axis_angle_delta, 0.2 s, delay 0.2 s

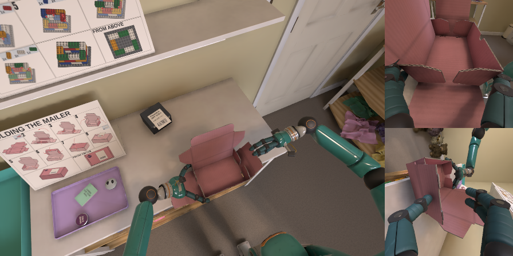R 461 -155 139, 1 94 -34, 1 34 94, 64, tips 0 -41 146, 12 40 147, -12 40 147. L 473 92 39, -2 -90 -44, -100 2 0, 126, tips 0 89 137, 12 -88 138, -12 -86 139. Base. Camera 285 199 891, 45 -19 -87, -41 -91 -1

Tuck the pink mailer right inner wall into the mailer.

right position: 0.1 4.1 1.4; rotation: 0.67 0.73 -0.10 0.1; gripper: 6.4; thumb: 0.0 0.0 0.0; index: 0.0 0.0 -0.1; middle: 0.0 -0.1 -0.1
left position: 0.0 0.4 0.0; rotation: -0.03 0.99 -0.12 0.1; gripper: 11.5; thumb: 0.0 -3.2 1.2; index: 0.0 2.5 1.0; middle: 0.0 2.7 1.0
base: 0.0 0.0 0.0
